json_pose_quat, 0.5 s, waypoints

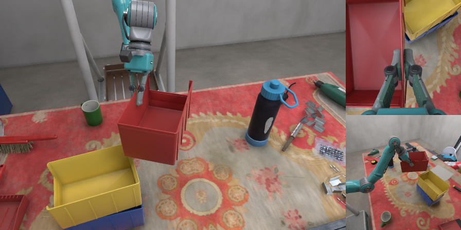R 1094 -3 371, 52 -20 -83, -41 -91 -4, 3. Camera 1668 -20 853, -71 15 -69, 21 98 0
{"arm": {"position": [1.094, -0.003, 0.371], "rotation": [0.042, 0.934, -0.207, 0.287], "gripper": 0.003}}

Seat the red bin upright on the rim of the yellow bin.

{"arm": {"position": [1.129, -0.079, 0.380], "rotation": [0.099, 0.855, -0.442, 0.252], "gripper": 0.000}}
